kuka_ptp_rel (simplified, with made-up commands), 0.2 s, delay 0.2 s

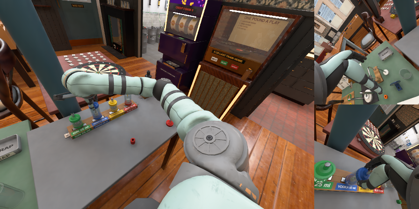R joints 69 53 -50 102 89 -128 134, 568 -230 120, -1 1 -100, 80 -60 -1, 33, tips 11 16 104, 18 62 105, 3 62 105. L joints 97 75 -61 113 109 -101 93, 516 205 284, 0 0 -100, -100 0 0, 81, tips 13 10 103, 18 -89 104, 3 -90 105. Torso joints 233. Base. Head -52 37. Camera 118 -69 515, 40 -63 -67, -78 -61 11

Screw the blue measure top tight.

R: PTP_REL {A1 0.14, A2 0.00, A3 -0.15, A4 -0.06, A5 0.48, A6 -0.29, A7 0.66}
R: GRIP(18.2)
R: SET_thumb({thumb_x 1.6, thumb_y 0.2, thumb_z 0.0})
L: PTP_REL {A1 -0.04, A2 0.08, A3 0.03, A4 0.04, A5 0.00, A6 0.05, A7 -0.04}
